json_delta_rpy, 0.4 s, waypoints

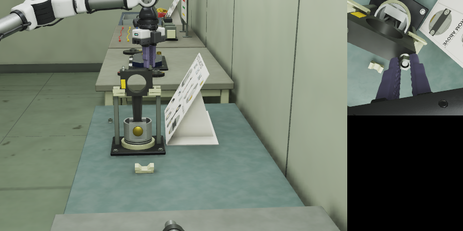R 810 250 305, 0 0 -100, 75 66 0, 15. Base. Camera 778 -1414 641, 7 95 -30, 100 -7 0

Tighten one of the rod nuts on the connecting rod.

{"arm": {"position": {"x": 0.0, "y": 0.2, "z": -1.0}, "rotation": {"roll": 0.0, "pitch": 0.0, "yaw": -54.1}, "grip": 0.00}}
